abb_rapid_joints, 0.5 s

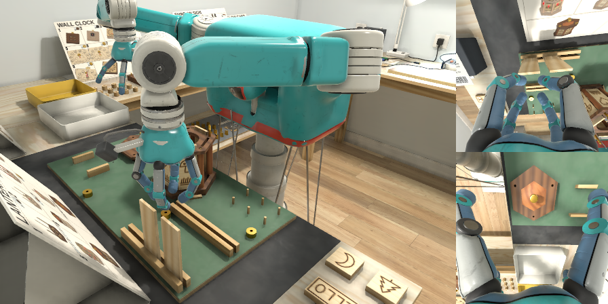R joints 84 70 -55 124 107 -100 118, 364 -240 207, -1 0 -100, 72 -69 -1, 126, tips 0 -94 108, 94 0 109, 0 92 111, -94 0 109. L joints 100 50 -85 63 -74 92 -17, 586 269 195, 0 0 -100, 64 -77 0, 30, tips 0 22 123, 21 0 123, 0 -21 123, -22 0 123. Torso joints 380. Base. Camera 836 662 524, -61 -63 -48, -73 68 2
T_ROB_R: MoveAbsJ [83.7,70.3,-55.0,123.7,107.3,-100.0,117.8], vmax, fine, tool0;
T_ROB_R: g_MoveTo 126.1;
T_ROB_R: Set_thumb [0.0,-93.5,108.4];
T_ROB_R: Set_index [94.4,0.0,109.3];
T_ROB_R: Set_middle [0.0,92.1,110.5];
T_ROB_R: Set_ring [-94.3,0.0,109.2];
T_ROB_L: MoveAbsJ [99.9,50.3,-85.0,63.0,-74.1,91.7,-17.3], vmax, fine, tool0;
T_ROB_L: g_MoveTo 29.8;
T_ROB_L: Set_thumb [0.0,22.1,122.7];
T_ROB_L: Set_index [21.1,0.0,122.9];
T_ROB_L: Set_middle [0.0,-21.1,122.8];
T_ROB_L: Set_ring [-21.8,0.0,123.0];
Set_torso [379.8];
Set_base [0.0,0.0,0.0];

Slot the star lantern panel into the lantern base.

T_ROB_R: Set_thumb [0.0,-93.6,108.3];
T_ROB_R: Set_index [94.8,0.0,108.7];
T_ROB_R: Set_middle [0.0,94.0,108.8];
T_ROB_R: Set_ring [-94.6,0.0,108.8];
T_ROB_L: MoveAbsJ [99.9,49.9,-85.4,60.8,-73.9,91.9,-13.7], vmax, fine, tool0;
T_ROB_L: g_MoveTo 30.0;
T_ROB_L: Set_thumb [0.0,22.4,122.3];
T_ROB_L: Set_index [21.2,0.0,122.3];
T_ROB_L: Set_middle [0.0,-21.3,122.3];
T_ROB_L: Set_ring [-22.0,0.0,122.6];
